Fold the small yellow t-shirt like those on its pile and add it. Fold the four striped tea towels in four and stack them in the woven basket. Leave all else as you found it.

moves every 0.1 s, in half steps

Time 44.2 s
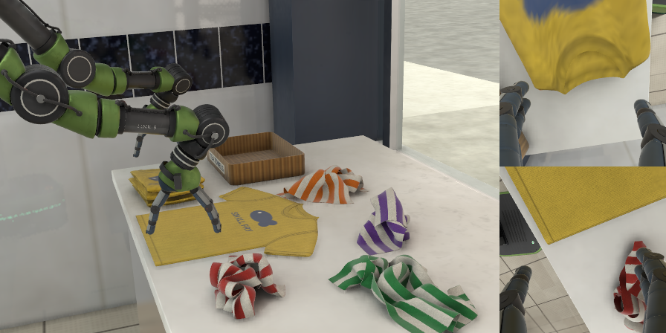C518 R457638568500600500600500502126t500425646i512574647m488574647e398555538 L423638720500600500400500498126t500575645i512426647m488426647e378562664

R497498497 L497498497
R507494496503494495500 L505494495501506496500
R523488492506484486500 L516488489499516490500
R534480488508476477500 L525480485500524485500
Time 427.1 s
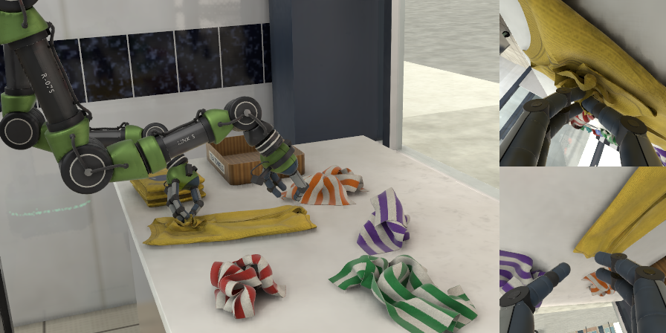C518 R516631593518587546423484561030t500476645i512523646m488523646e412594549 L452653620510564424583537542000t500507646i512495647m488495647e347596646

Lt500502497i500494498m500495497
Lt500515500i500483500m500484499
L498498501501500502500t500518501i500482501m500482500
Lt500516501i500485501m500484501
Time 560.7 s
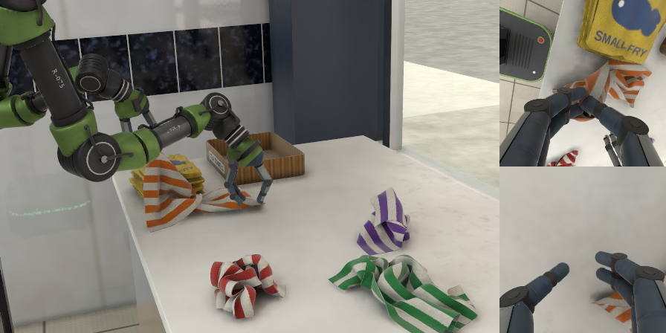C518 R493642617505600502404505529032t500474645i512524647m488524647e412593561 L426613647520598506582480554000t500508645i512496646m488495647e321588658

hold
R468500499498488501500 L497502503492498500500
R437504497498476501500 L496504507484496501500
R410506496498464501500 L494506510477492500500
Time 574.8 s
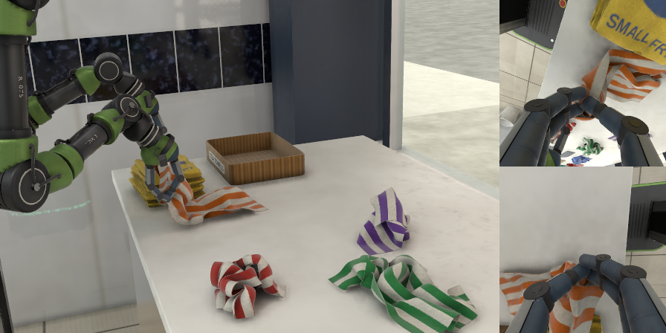C518 R444634609509600503406510469000t500500643i512504643m488509647e384595526 L430615651519594471577504564000t500507645i512496646m488495647e326591640

R529448465502508493500 L521490494516504498500
R529446465503508495500 L521488494515504496500
R532446466503508495500 L521486494515504496500
R533446470503508495500 L524482495516506498500
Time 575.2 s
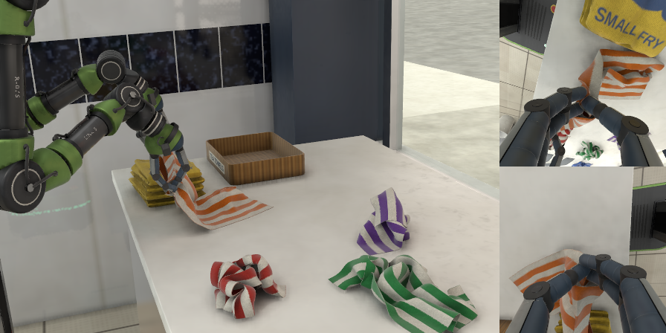C518 R449626604512599504405513473000t500500643i512504643m488509647e383595525 L434614651520596479579497562000t500507645i512496646m488495647e328592643

R534446472501508496500 L526478497516506498500
R535446478501508496500 L530472498516506499500
R538444481501508496500 L533468499515506500500
R539444483503508495500 L535464498515506500500
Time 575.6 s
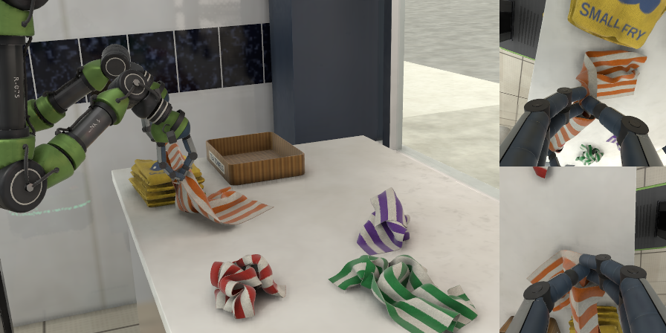C518 R455617600514599505404515477000t500500643i512504643m488509647e382595528 L439609651520597486581492559000t500507645i512496646m488495647e334594646

R539444483 L535464498515508500500
R539444485503506495500 L533464499516508499500
R537442483501506496500 L533462499516508499500
R537442485501508496500 L533462499516506499500
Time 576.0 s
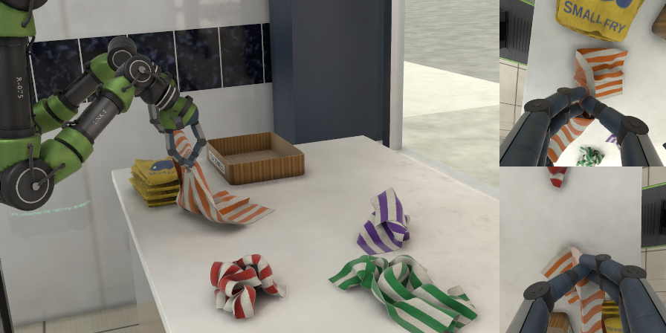C518 R461609598517598506404518480000t500500643i512504643m488509647e384596532 L444604651520598494583487554000t500507645i512496646m488495647e343596647

R537442483501508496500 L533462499515506500500
R539444485503508495500 L533462499515508500500
R539444483 L533462499515508500500
R539444485503506497500 L535462498516508499500
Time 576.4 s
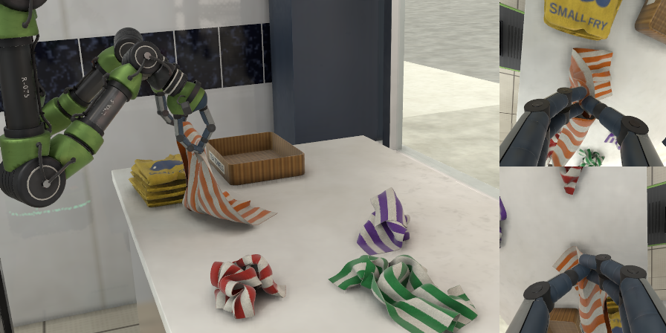C518 R468600596519598506403520484000t500500643i512504643m488509647e389597538 L450598651520598501585483550000t500507645i512496646m488495647e352597647

R535446484501506498500 L531464500515506500500
R526458489 L523474500512504499500
L512484499
hold
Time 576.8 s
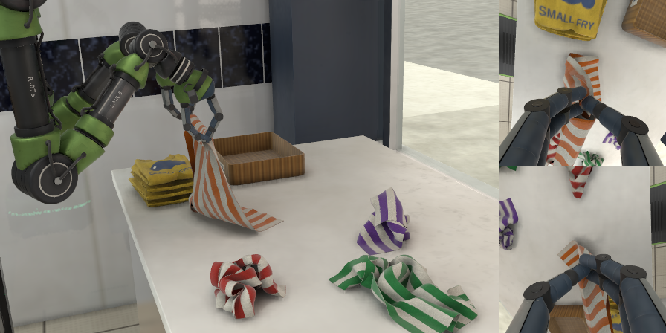C518 R472594594520598506403520487000t500501643i512504643m488509647e393597543 L454594651520598506586479547000t500507645i512496646m488495647e359597646

hold
hold
hold
hold
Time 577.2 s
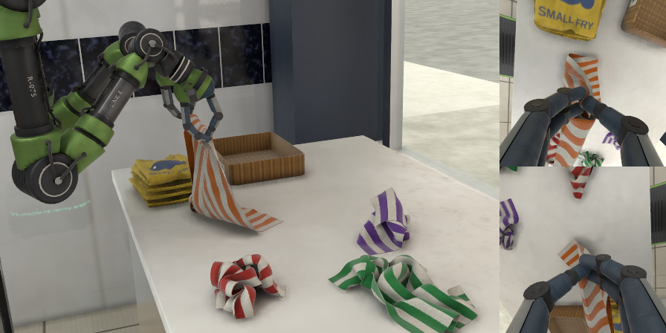C518 R472594594520598506403521487000t500501643i512504643m488509647e394597543 L453594651520598507586479547000t500507645i512496646m488495647e360597646

hold
hold
hold
hold
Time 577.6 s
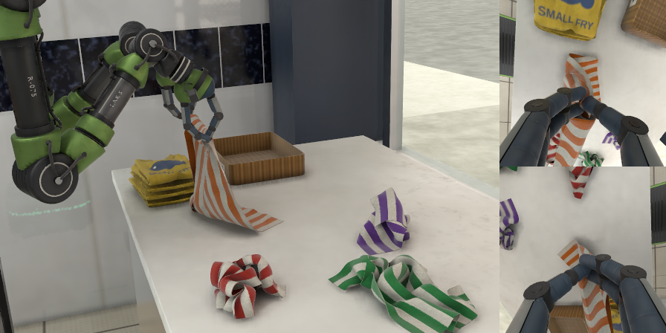C518 R472594594520598506403521487000t500501643i512504643m488509647e394597543 L454594651520598507586479547000t500507645i512496646m488495647e360597646

hold
hold
hold
hold
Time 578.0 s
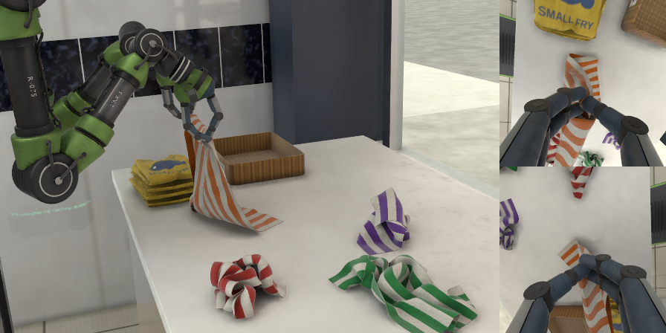C518 R472594594520598506403521487000t500501643i512504643m488509647e394597543 L454594651520598507586479547000t500507645i512496646m488495647e360597646

hold
hold
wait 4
R499498496 L497498503
R500496492502500499500 L494496508
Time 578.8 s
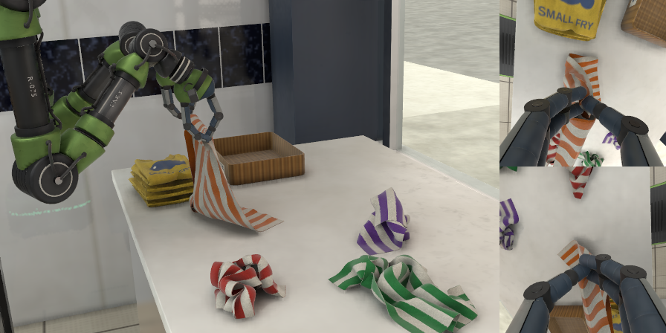C518 R472594594520598506403521487000t500501643i512504643m488509647e394597543 L454594651520598507586479547000t500507645i512496646m488495647e360597646

R503496489 L493496510500502500500
R503496487 L493494512
R504496486 L493494512
R502496485 L493494512
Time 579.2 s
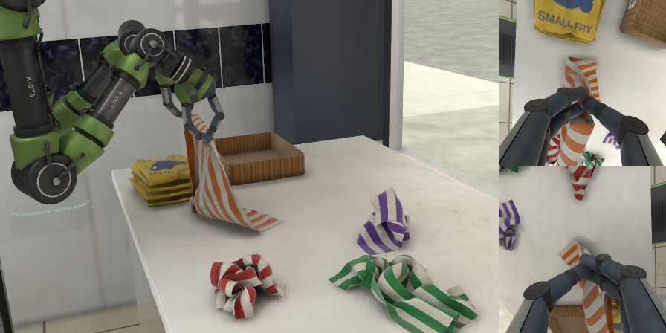C518 R473594592520598507403521487000t500501643i512504643m488509647e393597542 L453594653520598506586479546000t500507645i512496646m488495647e359597646

R503496487 L493494512
R503496487 L493496512
R501496489 L494496508
hold
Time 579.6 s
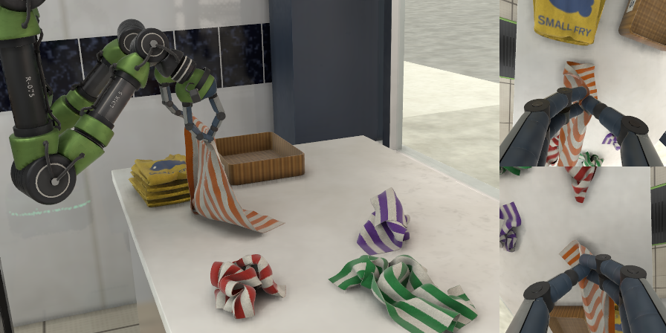C518 R473593590520598507403521487000t500501643i512504643m488509647e393597542 L452593655520598506586479546000t500507645i512496646m488495647e359597647

hold
hold
hold
hold
R498492501e500494500 L498492501e504494499
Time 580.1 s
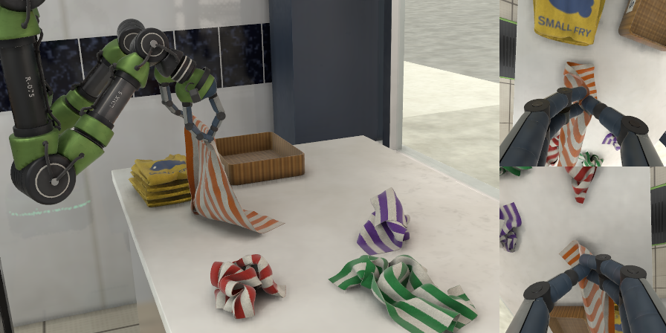C518 R473593590520598507403521487000t500501643i512504643m488509647e393597542 L452593655520598506586479546000t500507645i512496646m488495647e359597647

R498478501e500480500 L498480499e504480499
R498462501e501464502 L498462499e504464499
R498444499e505452503 L498444499500500500500e508452500
R498432499e508446506 L498432499e512446499
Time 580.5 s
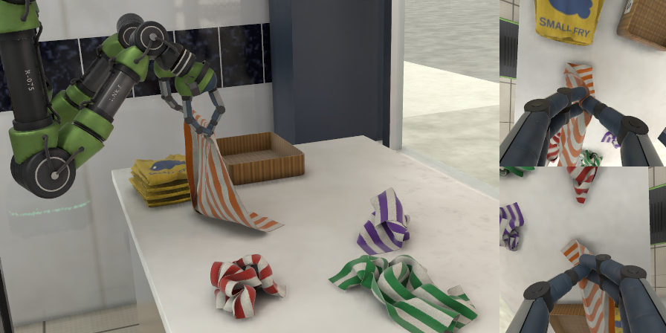C518 R473589590520598507403521487000t500501643i512504643m488509647e393593542 L452588655520598506586479546000t500507645i512496646m488495647e359593646

R498432499e508444506 L498432501e510444499
R498438501e505444503 L498438501e506444500
R498442501e502444501 L498442501e502444499
R498444499e500444500 L498444499e500444500
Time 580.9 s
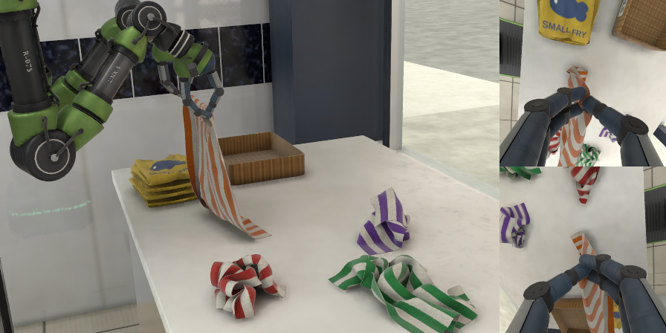C518 R473579590520598507403521487000t500501643i512504643m488509647e394584543 L452578655520598506586480546000t500507645i512496646m488495647e361584646

R498444499e499444498 L498444499e500444500
R498444499e498444499 L498444499e500444500
R498444499e499442498 L498444499e500442500
R498444499e499442498 L498444499e500442500
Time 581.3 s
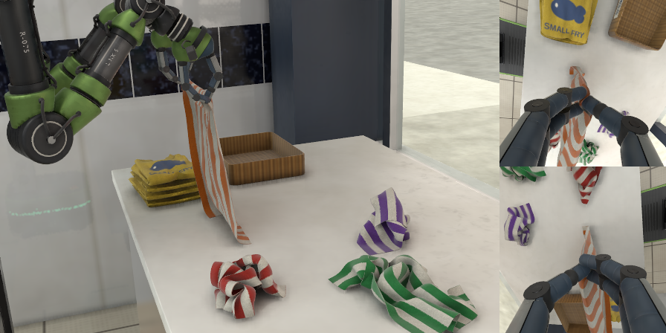C518 R473570590520598507403521487000t500501643i512504643m488509647e394575543 L452570655520598506586480546000t500507645i512496646m488495647e361575646

R498450499e495442497 L498450499e494442500
R498462499e492450494 L498462499e490450501
hold
hold
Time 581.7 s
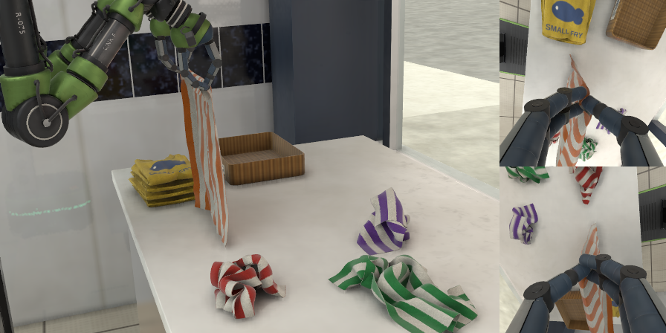C518 R473563590520598507403521487000t500501643i512504643m488509647e393567542 L452563655520598506586480546000t500507645i512496646m488495647e359567647

hold
hold
hold
hold
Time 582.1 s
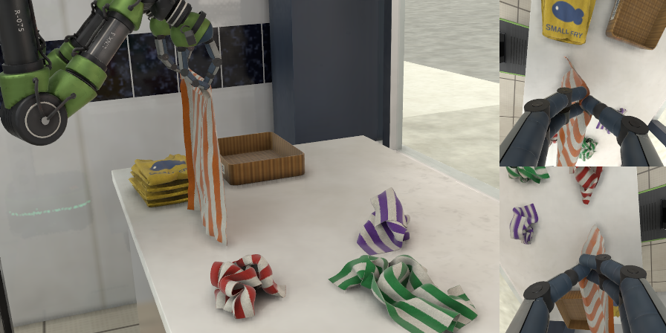C518 R473563590520598507403521487000t500501643i512504643m488509647e393567542 L452563655520598506586480546000t500507645i512496646m488495647e359567647

hold
hold
hold
R498498501
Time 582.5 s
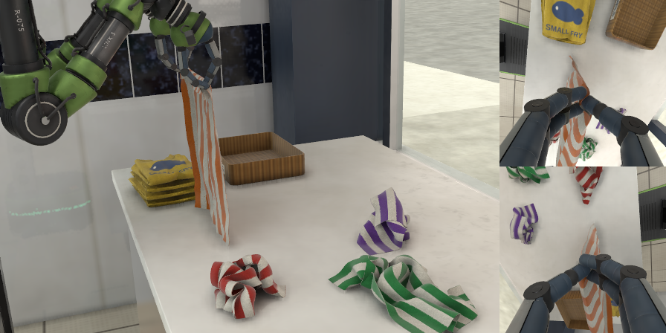C518 R473563590520598507403521487000t500501643i512504643m488509647e393567542 L452563655520598506586480546000t500507645i512496646m488495647e359567647

hold
hold
B498500500
B489500500
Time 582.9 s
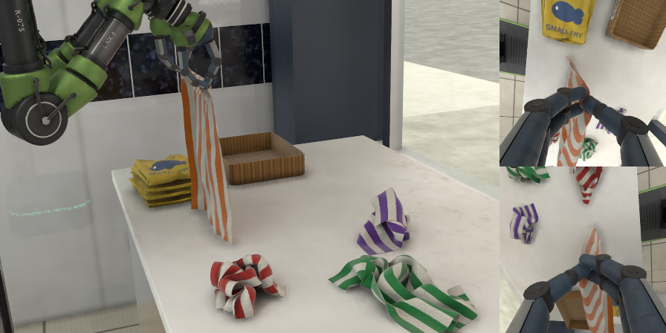C518 R473563590520598507403521487000t500501643i512504643m488509647e393567542 L452563655520598506586480546000t500507645i512496646m488495647e359567646

B476500500
B462500500
B450500500
B441500500
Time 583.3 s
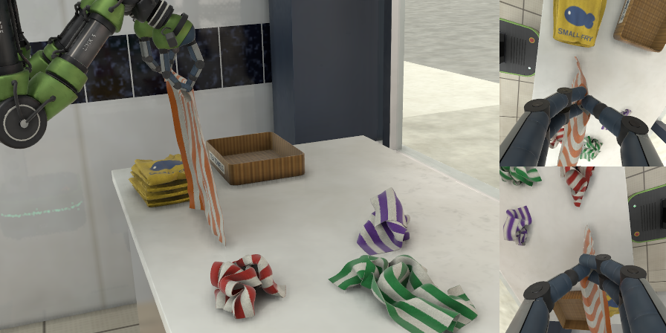C518 R461563586520598507403520487000t500501643i512504643m488509647e379567537 L439563651519598506586480546000t500507645i512496646m488495647e345567642

B437500500
B437500501
B441500501
B449500500
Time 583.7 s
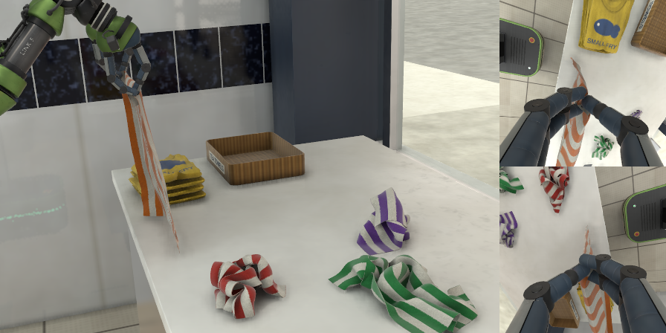C518 R434563578520598507403521487000t500501643i512504643m488509647e355567530 L412563643520598506586479546000t500507645i512496646m488495647e321567634

B460500500
B473500500
B487500500
hold
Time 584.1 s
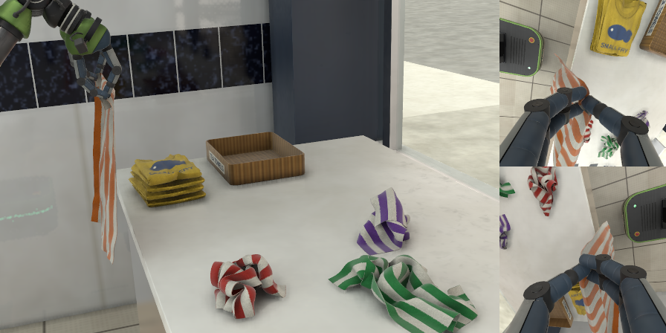C518 R422563574521598507403521487000t500501643i512504643m488509647e343567526 L400562639520598507586479546000t500507645i512496646m488495647e309567630

hold
hold
hold
L491496498
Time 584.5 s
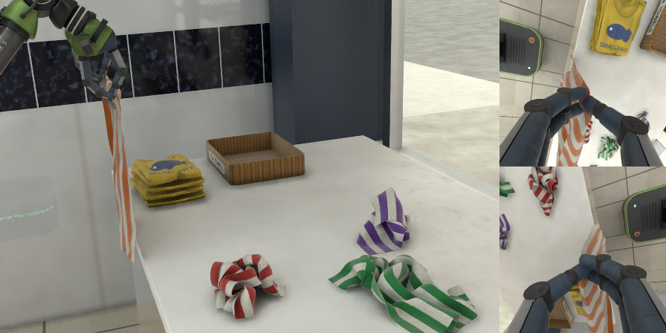C518 R424564575520598507403520487000t500501643i512504643m488509647e343567526 L403563640519598506586480546000t500507645i512496646m488495647e309567631

hold
hold
hold
hold
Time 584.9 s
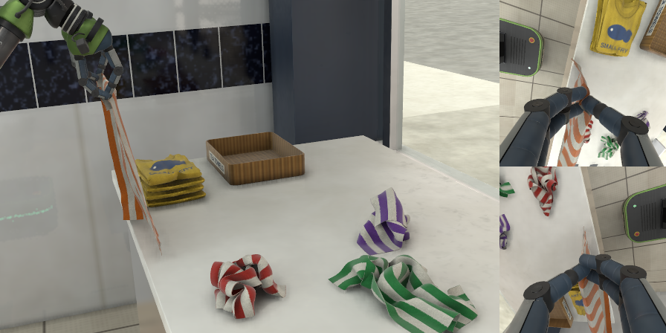C518 R423563574520598507403521487000t500501643i512504643m488509647e343567526 L401563639520598506586479546000t500507645i512496646m488495647e309567630

hold
hold
hold
hold
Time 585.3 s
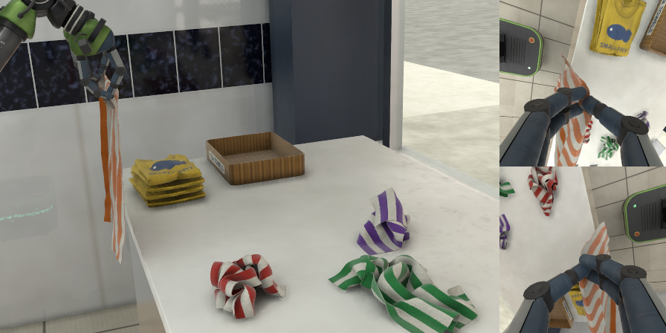C518 R423563574520598507403521487000t500501643i512504643m488509647e343567526 L402563639520598506586480546000t500507645i512496646m488495647e309567630

hold
hold
hold
hold
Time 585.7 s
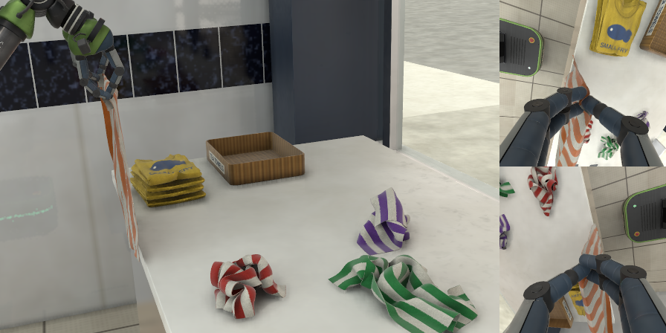C518 R423563574520598507403521487000t500501643i512504643m488509647e343567526 L402563639520598506586480546000t500507645i512496646m488495647e309567630

hold
hold
hold
hold
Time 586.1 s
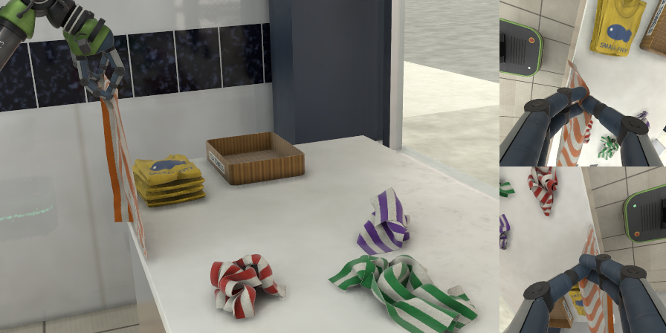C518 R423563574520598507403521487000t500501643i512504643m488509647e343567526 L402563639520598506586480546000t500507645i512496646m488495647e309567630

hold
hold
hold
hold
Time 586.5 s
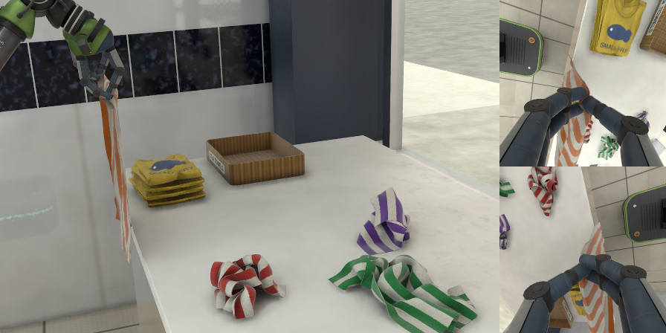C518 R423563574520598507403521487000t500501643i512504643m488509647e343567526 L402563639520598506586480546000t500507645i512496646m488495647e309567630

hold
hold
hold
hold
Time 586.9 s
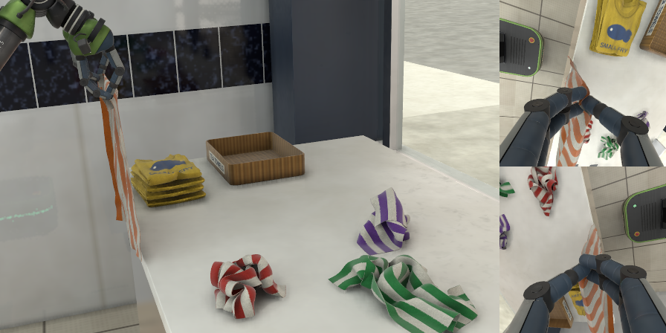C518 R423563574520598507403521487000t500501643i512504643m488509647e343567526 L402563639520598506586480546000t500507645i512496646m488495647e309567630

hold
hold
hold
hold
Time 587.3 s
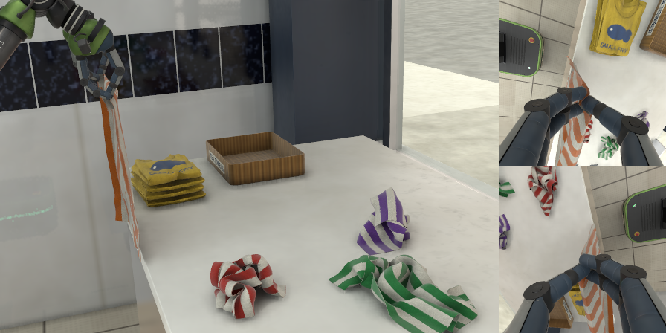C518 R423563574520598507403521487000t500501643i512504643m488509647e343567526 L402563639520598506586480546000t500507645i512496646m488495647e309567630

hold
hold
hold
hold
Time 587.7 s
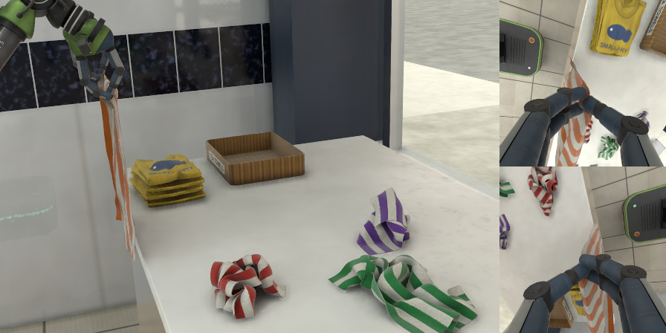C518 R423563574520598507403521487000t500501643i512504643m488509647e343567526 L402563639520598506586480546000t500507645i512496646m488495647e309567630

hold
hold
hold
hold
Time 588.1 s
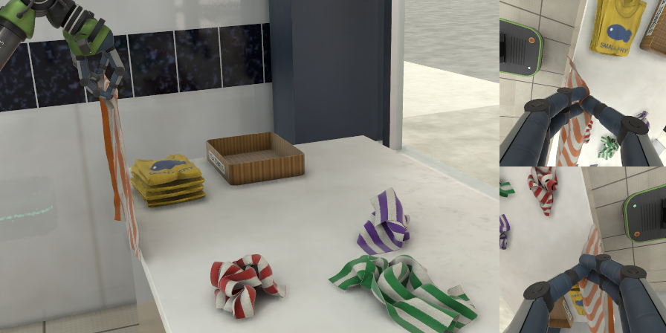C518 R423563574520598507403521487000t500501643i512504643m488509647e343567526 L402563639520598506586480546000t500507645i512496646m488495647e309567630

hold
hold
hold
hold
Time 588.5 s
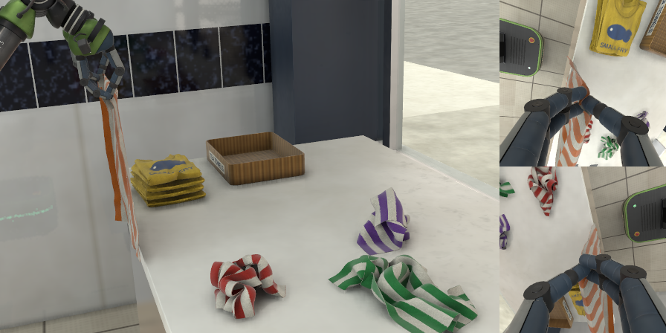C518 R423563574520598507403521487000t500501643i512504643m488509647e343567526 L402563639520598506586480546000t500507645i512496646m488495647e309567630

hold
hold
hold
hold
